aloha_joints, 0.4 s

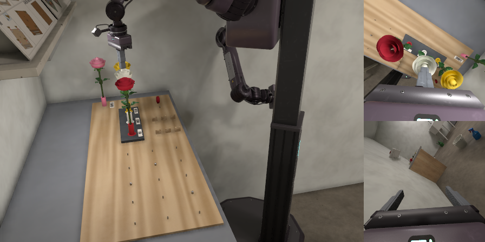R joints 37 14 -141 82 -80 13 -167, -102 -291 884, -82 -55 -18, -21 57 -79, 110. L joints 120 38 -126 98 -70 21 25, 508 218 1151, 0 -1 -100, 86 -51 0, 0. Torso joints 901. Base. Camera -217 1272 1552, 37 -81 -46, -92 -40 -4
[2.092, 0.667, -2.201, 1.710, -1.223, 0.361, 0.441, 0.00, 0.638, 0.249, -2.459, 1.435, -1.388, 0.227, -2.908, 1.00, 0.901, 0.000, 0.000, 0.000]

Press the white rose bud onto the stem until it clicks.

[2.070, 0.668, -2.209, 1.703, -1.208, 0.347, 0.436, 0.00, 0.641, 0.248, -2.458, 1.437, -1.391, 0.231, -2.910, 1.00, 0.901, 0.000, 0.000, 0.000]
